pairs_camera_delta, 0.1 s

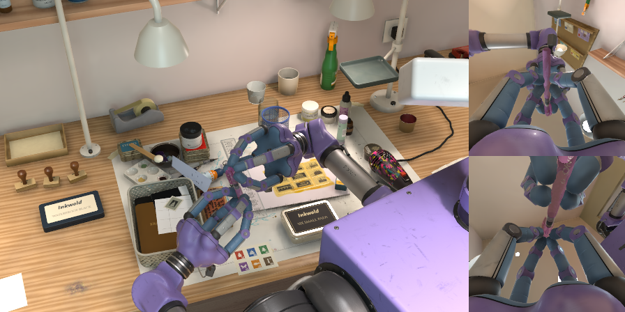R 6 22 1322, -69 24 -68, 66 -19 -73, 9, tips 0 -22 178, 18 1 178, 3 7 179, -8 -3 178. L 12 98 1388, 65 -68 33, -33 13 93, 15, tips 0 19 176, 16 -3 176, 2 -16 177, -17 2 177. Camera 1946, -1 -76 -65

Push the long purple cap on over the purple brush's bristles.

R: position x=+0 y=+0 z=+0 rotation rx=+0.1 ry=+0.0 rz=+0.0 grip=-9 thumb thumb_x=+0 thumb_y=+3 thumb_z=-2 index index_x=-3 index_y=-1 index_z=-1 middle middle_x=-3 middle_y=-3 middle_z=-2 ring ring_x=+3 ring_y=+3 ring_z=-2 | L: position x=+0 y=+0 z=+0 grip=-15 thumb thumb_x=+2 thumb_y=-20 thumb_z=-13 index index_x=-20 index_y=+16 index_z=-13 middle middle_x=-16 middle_y=+22 middle_z=-15 ring ring_x=+24 ring_y=-16 ring_z=-17
